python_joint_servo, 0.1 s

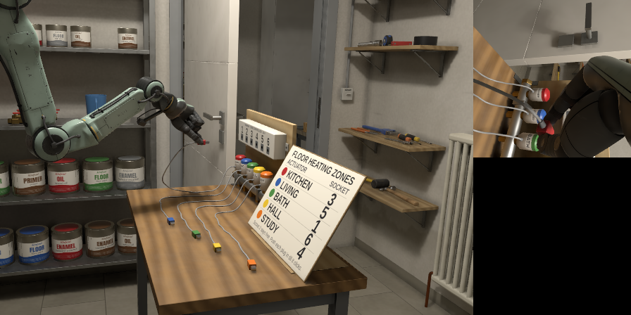R joints 11 6 115 9 -65 -63, 656 -104 230, 45 -50 -74, 78 63 6, 5, tips 18 37 148, 22 68 150, 8 54 76, -14 52 67. Torso joints 752. Base. Camera -440 -1237 504, 74 64 -21, 66 -75 3
arm.servo_j([0.199, 0.102, 2.002, 0.158, -1.135, -1.107])
arm.gripper.move(0.005)
arm.move_thumb(0.018, 0.037, 0.148)
arm.move_index(0.022, 0.068, 0.150)
arm.move_middle(0.008, 0.054, 0.076)
arm.move_ring(-0.014, 0.052, 0.067)
torso.move(0.752)
base.move(0.000, 0.000, 0.000)

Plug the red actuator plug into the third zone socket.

arm.servo_j([0.273, 0.205, 1.908, 0.358, -1.193, -1.313])
arm.gripper.move(0.000)
arm.move_thumb(0.021, 0.053, 0.143)
arm.move_index(0.025, 0.051, 0.144)
